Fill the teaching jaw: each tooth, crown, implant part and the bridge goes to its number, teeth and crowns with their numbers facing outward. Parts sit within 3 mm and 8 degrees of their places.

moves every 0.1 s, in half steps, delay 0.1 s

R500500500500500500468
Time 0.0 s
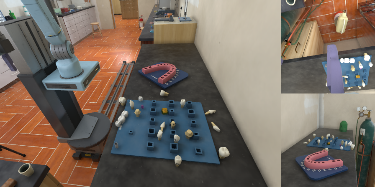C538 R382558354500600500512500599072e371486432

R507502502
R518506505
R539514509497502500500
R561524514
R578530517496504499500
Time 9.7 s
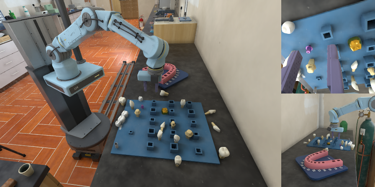C538 R509606379500600500598500482040e444533423

R512500524500496500500 B500500489
R511500520500496500500 B500500491
R511500517500496500500 B500500492
R507500513 B500500494
R506500509 B500500496
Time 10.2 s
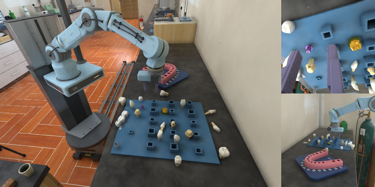C538 R509606379500600500598500482040e444533423

R503500506 B500500497
hold
R501500501
hold
hold
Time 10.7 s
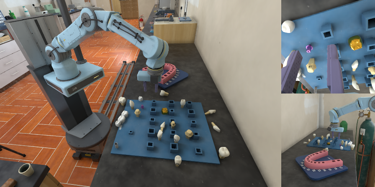C538 R509606379500600500598500481040e444533423

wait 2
R500498500e499504501
Re497510503
Re496516501
Re496520501
Re494524503
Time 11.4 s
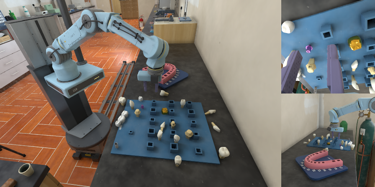C538 R509606379500600500598500481040e443535423

Re494528503
Re494530503
Re496530501
Re496528501
Re497528500
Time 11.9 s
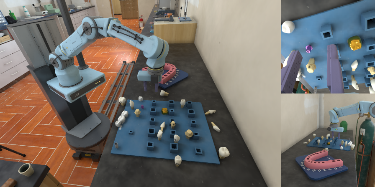C538 R509606379500600500598500481040e442543424

Re497524500
R500502500
Re500510500
hold
hold
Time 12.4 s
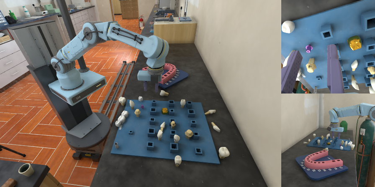C538 R509605379500600500598500481040e441548424

hold
hold
R499502499500500500490
R492500491500502500500
R482498481500504500500
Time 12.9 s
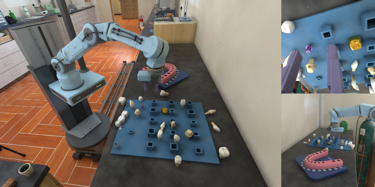C538 R509606379500600500598500481037e441548424

R465500464500508500500
R451502450500512500500
R443510441501516499500
R443516441500516500500
R454518453500512500500
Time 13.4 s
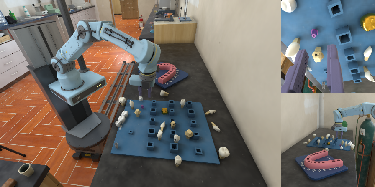C538 R499606369500600500596500472030e436544419

R472512471500506500500
R487506487
hold
hold
hold
R493506484500502500500
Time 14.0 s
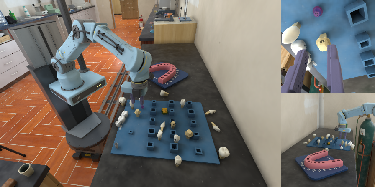C538 R492609361500600500594500467030e433543416

R489512472
R492514477
R497514494
R500518500500502500500
R500524500
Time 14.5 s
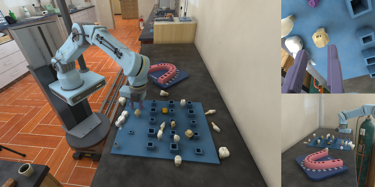C538 R490612357500600500594500466030e433545413

R499526501
R499522501
R497514500
R496510501
R496504501
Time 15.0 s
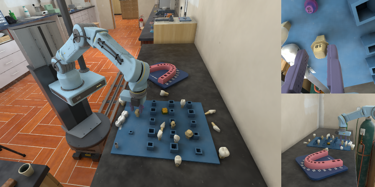C538 R490618357500600500594500465030e434547413

hold
hold
R500500500500500500470
hold
hold
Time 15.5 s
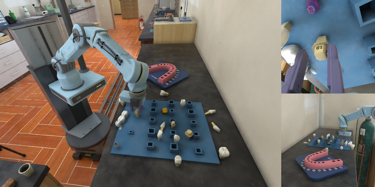C538 R489618358500600500594500465029e433546413

hold
hold
hold
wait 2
R500494500
R500488503500498500500
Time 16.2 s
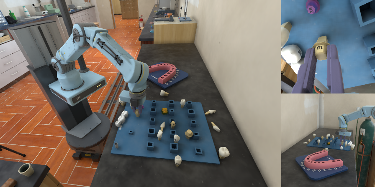C538 R489618358500600500594500465017e433546413

R503478511
R504470524500496500500
R508466545500490500500
R513468568501484501500
R518476591501480501500
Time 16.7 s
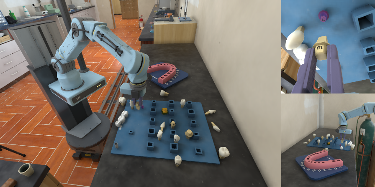C538 R490611365500600500596500471017e432541417

R520484606500478500500
R522488618500476500500
R524490619500474500500
R522492618500474500500
R522492623500474500500
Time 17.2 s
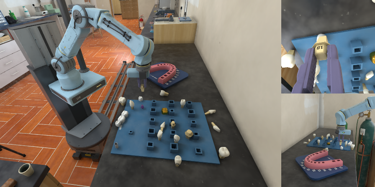C538 R496607396500600500600500493017e431530433

R524492622501474501500
R524494622501474501500
R522496621500476500500
R522496623500474500500
R522498623500474500500
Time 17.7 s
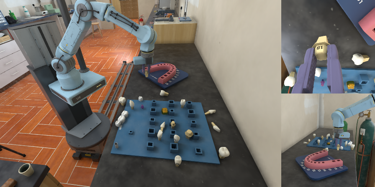C538 R503606430500600500598500517017e430525449

R522500618501474499500
R524502616501474499500
R521504605500478500500
R514506578501484501500
R508506548500490500500
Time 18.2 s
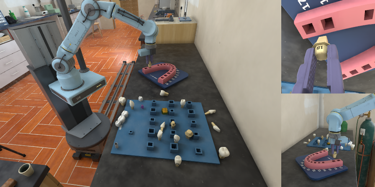C538 R508606460500600500592500539017e432526462

R505504520
hold
R500500500
hold
R499500499
R499502496
